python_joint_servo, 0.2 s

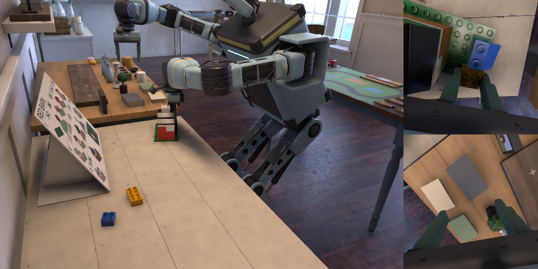R joints 144 47 -99 86 104 -97 -32, 565 -306 243, 1 0 -100, 95 -32 0, 77. L joints 119 7 -97 95 -95 82 72, 451 -39 40, 0 -1 -100, -27 -96 1, 30. Torso joints 323. Base. Camera 857 1115 561, -38 -81 -44, -91 41 3
right.servo_j([2.519, 0.823, -1.732, 1.509, 1.819, -1.697, -0.561])
right.gripper.move(0.077)
left.servo_j([2.069, 0.130, -1.693, 1.656, -1.650, 1.439, 1.259])
left.gripper.move(0.030)
torso.move(0.323)
base.move(0.000, 0.000, 0.000)

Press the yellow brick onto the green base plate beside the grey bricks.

left.servo_j([2.061, 0.128, -1.703, 1.670, -1.670, 1.426, 1.239])
left.gripper.move(0.000)
